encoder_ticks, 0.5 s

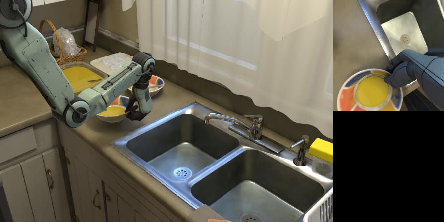R joints -5 16 90 9 -109 72, 548 124 987, -31 65 -70, 30 -63 -72, 0, tips 20 48 148, 30 65 149, 7 66 150, -13 51 67. Torso joints 841. Camera -249 -966 1803, 58 63 -52, 74 -68 1
1989,2230,3077,2149,805,2871,0,20,48,148,30,65,149,7,66,150,-13,51,67,841

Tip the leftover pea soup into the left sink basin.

2149,2244,3058,2149,789,2767,0,22,74,136,28,54,145,7,52,143,-13,51,67,841
